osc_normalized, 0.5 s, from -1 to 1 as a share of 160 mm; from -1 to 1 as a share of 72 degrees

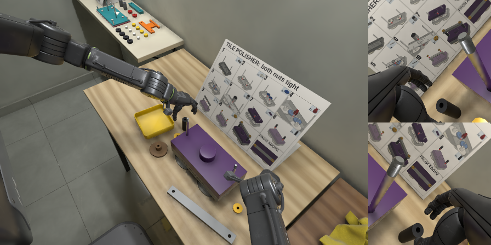R 542 -171 89, 0 0 -100, 99 14 0, 39, tips 13 13 104, 20 65 105, 5 65 106, -8 34 56, -18 33 50. L 541 187 89, 0 0 -100, -99 16 0, 66, tips 12 0 105, 20 -79 105, 5 -78 105, -8 -34 56, -18 -33 50. Base. Camera 213 -239 724, 38 49 -79, 80 -60 0

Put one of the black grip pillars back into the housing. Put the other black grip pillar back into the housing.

[-0.002, -0.006, -0.223, -0.001, 0.000, -0.007, 0.02, 0.000, 0.000, 0.000, 0.000, 0.000, 0.000, 0.000, 0.000, 0.000, 0.000, 0.000, 0.000, 0.000, 0.000, 0.000, -0.002, -0.011, -0.219, 0.000, 0.001, 0.007, -0.05, 0.001, -0.071, 0.001, 0.000, 0.070, 0.001, 0.000, 0.059, -0.006, 0.000, 0.000, -0.006, 0.000, 0.000, 0.000, 0.000, 0.000, 0.000]
